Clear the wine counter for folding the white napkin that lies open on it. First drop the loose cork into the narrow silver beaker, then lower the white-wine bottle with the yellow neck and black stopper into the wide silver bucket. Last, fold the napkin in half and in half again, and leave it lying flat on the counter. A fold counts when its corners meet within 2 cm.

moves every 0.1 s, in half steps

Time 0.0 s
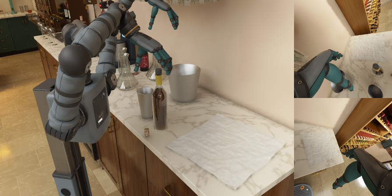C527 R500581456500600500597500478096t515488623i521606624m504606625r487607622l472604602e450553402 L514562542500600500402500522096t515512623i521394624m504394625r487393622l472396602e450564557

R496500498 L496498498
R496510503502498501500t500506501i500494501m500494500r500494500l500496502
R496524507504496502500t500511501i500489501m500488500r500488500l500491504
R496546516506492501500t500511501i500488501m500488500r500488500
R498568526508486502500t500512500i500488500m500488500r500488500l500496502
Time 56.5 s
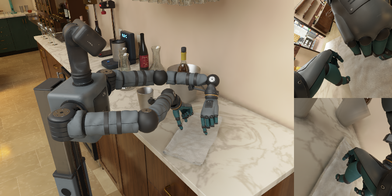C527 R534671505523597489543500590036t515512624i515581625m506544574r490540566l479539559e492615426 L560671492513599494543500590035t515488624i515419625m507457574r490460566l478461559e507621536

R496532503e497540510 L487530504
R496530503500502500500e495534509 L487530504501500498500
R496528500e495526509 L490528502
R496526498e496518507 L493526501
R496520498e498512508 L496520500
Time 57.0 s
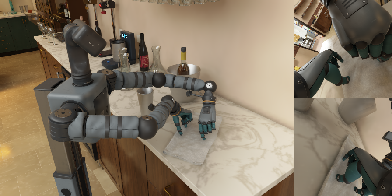C527 R534680506523597488544500590036t515512624i515581625m506544574r490540566l479539559e491622427 L559679493514599494543499590035t515488624i515419625m507457574r490460566l478461559e505625538

R496518498 L494518499
R496510498 L495510497
Rt500501500
hold
L497504501
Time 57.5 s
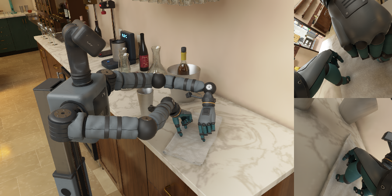C527 R534681506523597489544500590036t515511624i515581625m506544574r490540566l479539559e491623427 L559681493514599494543500590035t515488624i515419625m507457574r490460566l478461559e505626538

Rt501501500 Lt501499500i501499501
hold
Rt501502500 L498506499
hold
Li500499500
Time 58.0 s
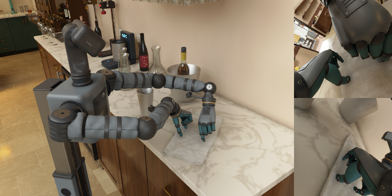C527 R534681506523597489544500590036t515512624i515581625m506544574r490540566l479539559e490624427 L559681493514599493543500590034t515488624i515419626m507457574r490460566l478461559e505626538

Li500498500
Lt499500500
hold
hold
Rt501506500i501495500 Lt500495500i500505500
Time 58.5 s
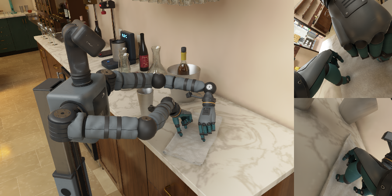C527 R534681506523597489544500590036t515512624i515581625m506544574r490540566l479539559e490624427 L559681493514599493543500590034t515487624i515419625m507457574r490460566l478461559e505626538

Rt500505500i500495500
hold
Rt500505500i500495500 Lt500496500i500505500
Rt501505500i501495500 Lt500496500i500505500
Ri501494500 Lt500496500
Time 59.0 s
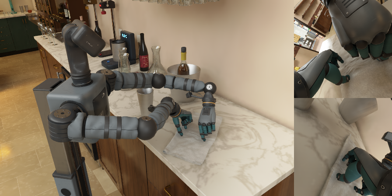C527 R534681506523597489544500590030t514515624i514577625m506544574r490540566l479539559e490624427 L559681493514599493543500590030t515484625i514423625m507457574r490460566l478461559e505626537

Rt501505500 Lt500495500i500505500
Ri500494500 L496506500i501505500
Rt501505500i500494500 Lt501495500i501506500
Rt501505500i500494500 Lt501495500i501506500
Rt502505500i501493500 Lt501495500
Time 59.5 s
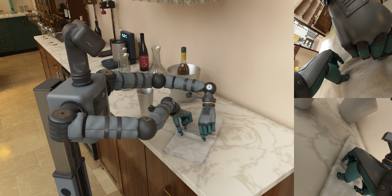C527 R534681506523597489544499590025t514518625i514574626m506543574r490540566l479539559e490624427 L559681493514599493543500590024t515481625i514426626m507457574r490460566l478461559e505626538

R497504496t502505500i501492500 L496508503t500495500i500506500
Rt501506500i501492500 Lt500494500i500506500
Rt501505500i501491499 Lt501494500i501507500
R496506495t501505500i501490499 Lt501493500i501508500
Rt501505500i501491499 Lt501493499i501508499
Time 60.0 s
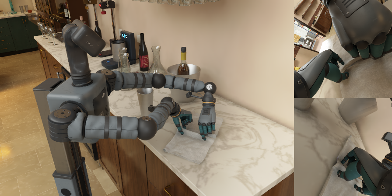C527 R534681506524597489544499590014t514525625i515564626m506543574r490540566l479539559e491624427 L559680493514599493543500590015t515474625i514431626m507457574r490460566l478461559e505626538

Rt501506500i501493500 L496508503t500493499i501509499
Rt501506500i501493500 Li501508499
Rt501507500i501493500 Lt500496500
R498508495t500506499i501492499 Lt500497500i501507500
R496508494t500506500i501491499 L496508503503500499500t500497500
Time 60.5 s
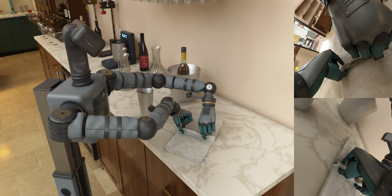C527 R534680507524597489544499590003t515533625i516559627m506544574r490540566l479539559e490624427 L559681493514599493543500590006t515467624i515436626m507457574r490460566l478461559e505626538

Rt500506500i501490498 Lt500496500i501507499
Rt500505500 Lt500496500i501509499
Rt500506500i501492498 Lt500496500
Ri501497499 Lt500496500i501508499
Rt502514495i503484494m500500499r500500499l500500499 Lt500496500i501508499
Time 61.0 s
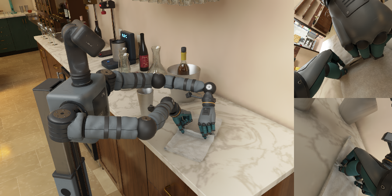C527 R534680506523597489544500590000t514538625i516554626m506544574r490540566l479539559e490623427 L559680493515599493543500590000t515462624i516443626m507457574r490460566l478461559e505626538

R500508496t504527488i506471486m500500497r500500497l500500497 Lt500495500i501508499
Rt506536481i508462478 Lt500495500i502509498
Rt505536481m500500497r500500497l501500497 Lt500493500i501505499
Ri508463478m500500497r500500497 Lt500491497i502512497
R498506495m500500497r500500497l501501498 Lt502478490i504526489m500500498r500500498l501500498
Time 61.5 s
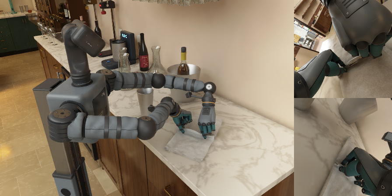C527 R534681506524597489544499590000t514539625i516553626m506544569r490540561l479539555e490624428 L559680493515599493543500590000t515459626i516444627m507457574r490460566l478461559e505626538

Rm500500497r500500497l500500498 L497508501t504464482i508539479m500500497r500500497
Rm500500497r500500497l500500498 Lt504460480i508541476m500500497l501499497
Rm500500497l500500498 Lm500500497r500500497
Rm500500497r500501498l500501498 Lm500500497r500500497l500500498
Lm500500497r500500497l500500498
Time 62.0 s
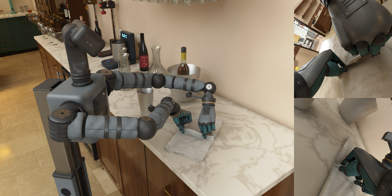C527 R534681506523597489544499590000t514539625i516553626m506544564r491540557l479540552e490624427 L559680493515599493543500590000t515458625i516444627m507457569r490460561l479460555e505626538

Rm500501498l500501499 Lm500500497r500500497l500500498
R498498495r499501499l500501499 L497500501m500500497r500500497l500499498
R499484493 L496486503m500500497l500499498
R498470495r499501499 L496472503m500500497r499499498l500499498
R496464495t504529486i506469484m500501499r500502499 L496464500t503469486i507536482m500499498l500499498
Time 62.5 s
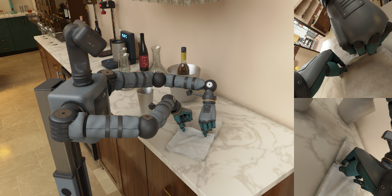C527 R535677506523597489544500590000t514539625i517553626m506545563r490542556l478541551e491622426 L559677494514599494543499590000t515458625i516444627m507456564r490459557l478459552e505625539

R494472495t503521492i504477490l500501499 L494470499t502477491i505528488m500499498r500499498
R496486495t503518493i504480492 Lt502480492i504525490r500499499
Lm500499499r500498499
Rl500500501
hold
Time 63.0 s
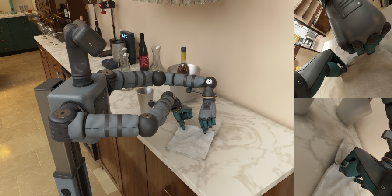C527 R534674505523597488544500590000t514537625i517551626m506546562r490543556l478542551e491619426 L559674494514599494543499590000t516459626i517444627m507455562r490457556l478458551e505624539

hold
R492486489500502500500 L490484488
R489470478 L487468477
R483452467498502499500 L483450467497500501500
R481440459 L481440459
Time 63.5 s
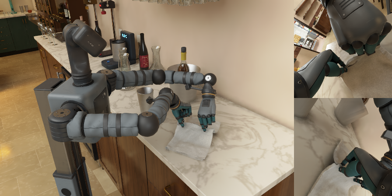C527 R532666500524596487545501589000t514537625i517551626m506546562r490543556l478542551e492616421 L557666489514599493543500590000t516459626i517444627m507455562r490457556l478458551e505622540

R480434456497502501500t503521492i504479491 L479434453497500501500
R479434453t504525490i505476489 L480432451496500503500
R478438451497502501500t504528488i506473487 L478434451496502503500e514470478
R477442448497502501500t504531486i506470484 L477438445497502501500
R476446442497502501500t505534483i507467481 L474444442497500501500
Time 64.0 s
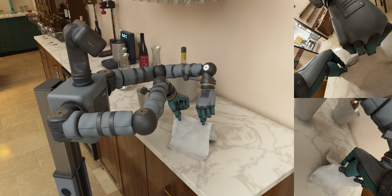C527 R527649486523596485547502588000t514538625i517551626m506546562r490543556l478542551e490605408 L551649475513599490544503590000t516459626i517444627m507455562r490457556l478458551e507615537

R474450437496502500500t506537481i508464479 L474452437496500503500
R472458432495504502500i508464478 L472458432496500503500
R471466429 L470466428496502503500
R470476426497502501500 L470474426495502502500
R470482424496502500500 L470482424e509488460
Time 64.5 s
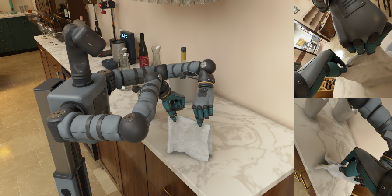C527 R520639467522596482549505587000t514538625i517552626m506546562r490543556l478542551e484599392 L544639455510599487545508589000t516459626i517444627m507455562r490457556l478458551e510612528

R469486425495504502500 L469486425496500503500
R471486429 L470486431496500503500
R477490445497502501500 L477490445
R483494462t505534483i507466481 L483492462497500501500
R493496483t503526489i505474487l501500499 L491496482
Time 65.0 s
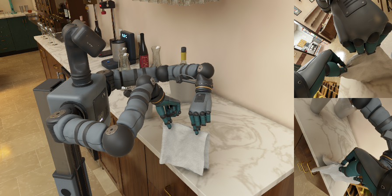C527 R514636451522595479551507586000t514538625i517552626m506546562r490543556l478542551e475598378 L539636440508598485545510589000t516459626i517444627m507455562r490457556l478458551e512609518

R496498498t502519493i503481492
hold
Rt502519493
Rl500500501
hold
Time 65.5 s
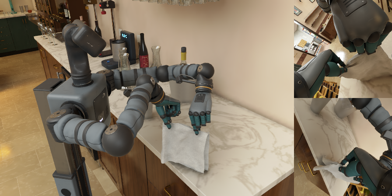C527 R514636452521595479551508586000t515538625i519552626m506546562r490543556l478542550e475598378 L539636440508598484545510589000t516459626i517444627m507455562r490457556l478458551e512610518

hold
R499500502 L499500502
hold
hold
hold
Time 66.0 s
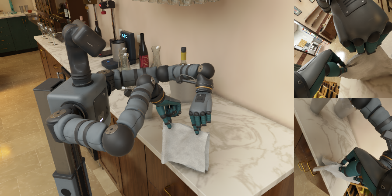C527 R514636452521595479551508586000t515538625i519552626m506546562r490543556l478542551e475598378 L539636440508598484545510589000t516459626i517444627m507455562r490457556l478458551e512610518

hold
hold
hold
hold
R498500499
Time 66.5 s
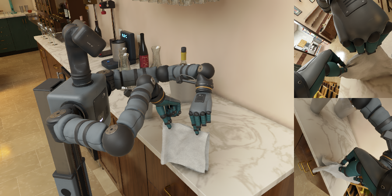C527 R514636452521595479551508586000t515538625i519552626m506546562r490543556l478542551e475598378 L539636440508598484545510589000t516459626i517444627m507455562r490457556l478458551e512610518

hold
hold
hold
hold
hold
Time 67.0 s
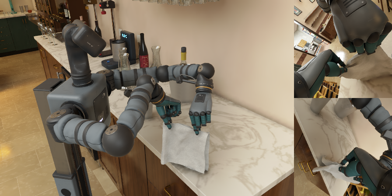C527 R514636452521595479551508586000t515538625i519552626m506546562r490543556l478542551e475598378 L539636440508598484545510589000t516459626i517444627m507455562r490457556l478458551e512610518

hold
hold
hold
R488498492495504502500 L487496491497502501500
R480494483489506503500 L477494479494504504500
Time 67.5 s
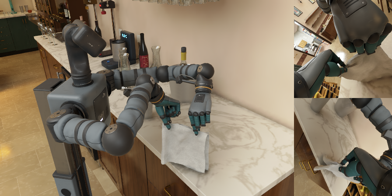C527 R513636450520595476552511585000t515538625i519552626m506546562r490543556l478542551e475598378 L537636438507598483546512588000t516459626i517444627m507455562r490457556l478458551e512610518

R473492475487508504500 L470494471488506505500
R471492469486510506500 L467492467487506507500
R469492468486510506500 L466490466487506507500
R469492468484510505500 L467492467487506507500
R473492473487510504500 L473494473488504505500e500508491
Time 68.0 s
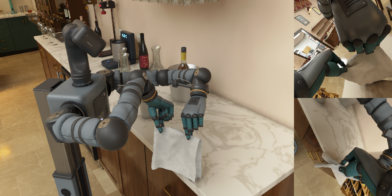C527 R505634441513591462559524577000t515538625i519552626m506546562r490543556l478542551e472593377 L529634429500596471549525583000t516459626i517444627m507455562r490457556l478458551e512613515

R481494481491508504500 L478494477491504504500
R488496492494504504500 L488496489495502502500
hold
hold
L496500503
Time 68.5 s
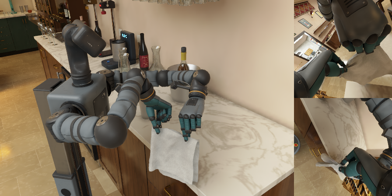C527 R503633439510590458560528575000t515538625i519552626m506546562r490543556l478542551e471591377 L527633426498595468550528582000t516459626i517444627m507455562r490457556l478458551e512614514

R497500501
hold
hold
hold
hold
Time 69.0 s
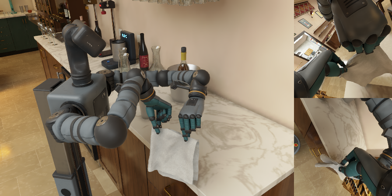C527 R503633439510590458560528575000t515538625i519552626m506546562r490543556l478542551e471591377 L527633426498595468550528582000t516459626i517444627m507455562r490457556l478458551e512614514

hold
hold
hold
hold
hold
